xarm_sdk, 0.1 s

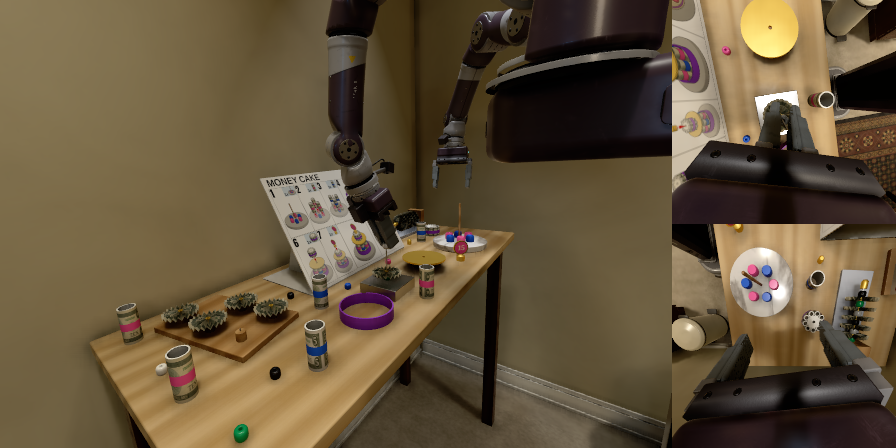R 405 -463 986, -3 24 -97, 99 16 1, 94. L 364 20 917, -15 -41 -90, -95 32 1, 14. Base. Camera 26 567 1097, 65 -73 -21, -76 -65 -7
right.set_servo_cartesian([405.3, -463.1, 986.0, 179.7, -13.9, 99.4])
right.set_gripper_position(850)
left.set_servo_cartesian([364.0, 19.6, 916.6, 179.2, -25.9, -108.0])
left.set_gripper_position(131)
base.move(0.0, 0.0, 0.0)

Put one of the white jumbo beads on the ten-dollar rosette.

right.set_servo_cartesian([405.2, -462.9, 986.6, 179.7, -13.9, 99.4])
left.set_servo_cartesian([364.4, 19.8, 889.8, 179.5, -25.8, -108.1])
left.set_gripper_position(98)
base.move(0.1, -0.1, 0.0)
